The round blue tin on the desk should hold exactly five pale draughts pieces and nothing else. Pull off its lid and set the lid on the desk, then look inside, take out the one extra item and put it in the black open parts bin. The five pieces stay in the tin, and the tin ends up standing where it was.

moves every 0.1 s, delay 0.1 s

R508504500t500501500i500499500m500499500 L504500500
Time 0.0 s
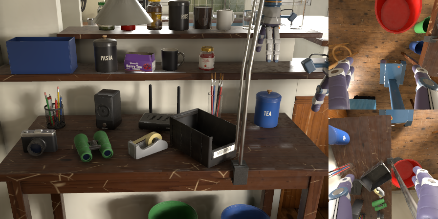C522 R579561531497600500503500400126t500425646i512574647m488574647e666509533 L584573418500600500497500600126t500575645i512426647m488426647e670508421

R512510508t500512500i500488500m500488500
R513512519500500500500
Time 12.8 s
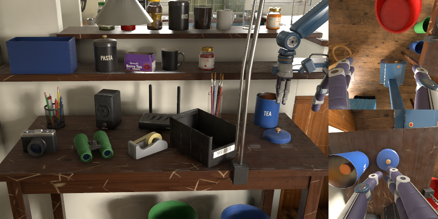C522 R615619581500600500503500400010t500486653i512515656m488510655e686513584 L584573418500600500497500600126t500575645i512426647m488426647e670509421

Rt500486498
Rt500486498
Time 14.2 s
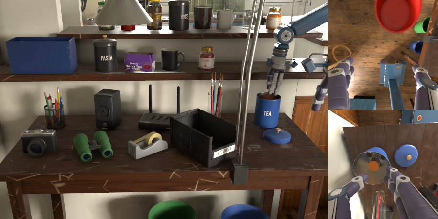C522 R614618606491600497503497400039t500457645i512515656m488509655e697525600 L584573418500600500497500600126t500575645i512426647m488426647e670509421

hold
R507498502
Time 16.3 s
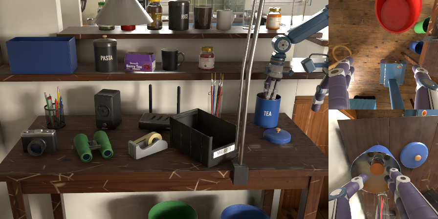C522 R613630609488599496504497400039t500456645i512515656m488509655e692529600 L584573418500600500497500600126t500575645i512426647m488426647e670509421

R507511500
R506508501
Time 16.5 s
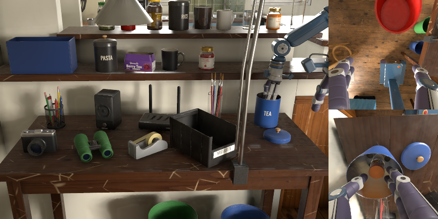C522 R613633609488599496504497400039t500456645i512515656m488509655e691530600 L584573418500600500497500600126t500575645i512426647m488426647e670509421

R506506501
R506502500
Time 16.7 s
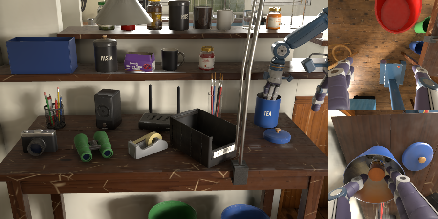C522 R612635609488599496504497400038t500457645i512515656m488509655e690531599 L584573418500600500497500600126t500575645i512426647m488426647e670509421

R507501500
hold
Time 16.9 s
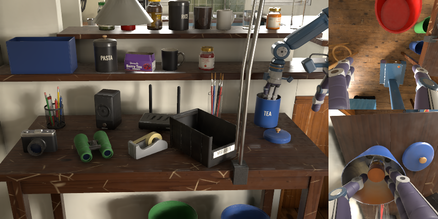C522 R612635609488599497504497400038t500457645i512514656m488509655e690531599 L584573418500600500497500600126t500575645i512426647m488426647e670509421

hold
hold
Rt500512500
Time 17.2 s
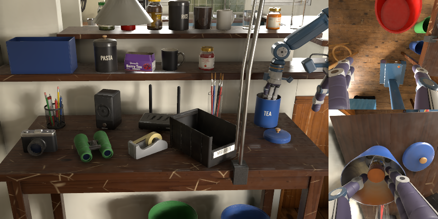C522 R613635609488599497504497400037t500457645i512513656m488509655e690531599 L584573418500600500497500600126t500575645i512426647m488426647e670509421

hold
hold
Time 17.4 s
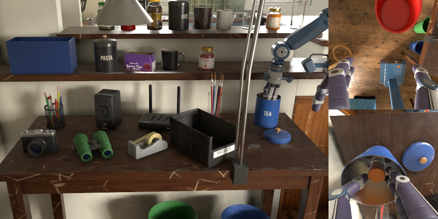C522 R613636609488599497504497400032t500464646i512515656m488510655e690531599 L584573418500600500497500600126t500575645i512426647m488426647e670509421

Rt500506500i500501500
Rt500506500i500499500m501498500
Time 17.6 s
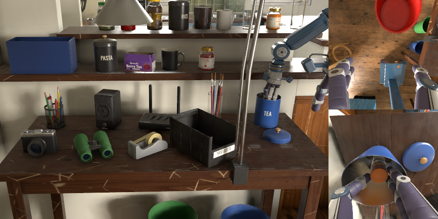C522 R613636609488599496504497400031t500466646i512517657m488510656e690531599 L584573418500600500497500600126t500575645i512426647m488426647e670509421

Rt500507500m501497499
Rt500508500m501496499
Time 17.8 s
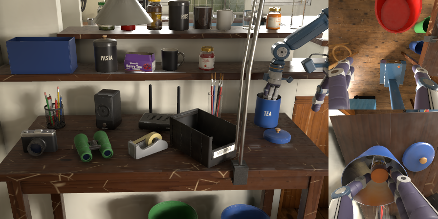C522 R613636609488599496504497400030t500467646i512518657m488511656e690531599 L584573418500600500497500600126t500575645i512426647m488426647e670509421

Rm501495499
Rm501495499
